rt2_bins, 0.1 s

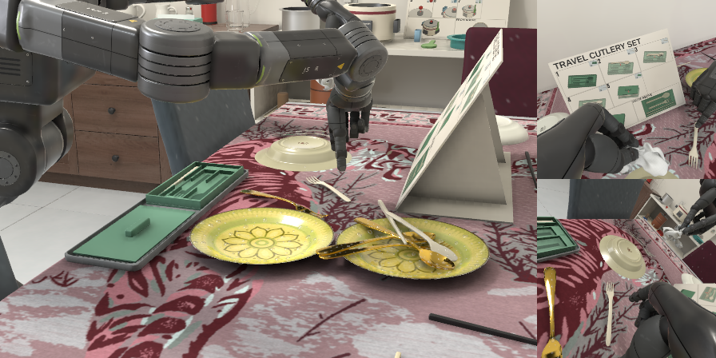R 562 -102 838, 0 0 -100, -4 100 0, 72, tips 15 -12 123, 15 105 124, 6 43 75, -10 40 66, -22 39 60. L 580 153 954, -13 -41 -90, -95 30 0, 0, tips 17 -39 125, 24 -50 126, 6 -45 125, -10 -43 56, -22 -42 51. Base. Camera 479 -1302 1197, -3 95 -32, 100 3 -1

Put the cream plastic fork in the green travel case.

0 128 129 126 128 128 121 70 128 132 128 128 126 128 128 128 128 128 128 128 128 128 128 128 128 128 128 128 128 255 128 128 128 128 128 128 128 128 128 128 128 128 128 128 128 128 128 128
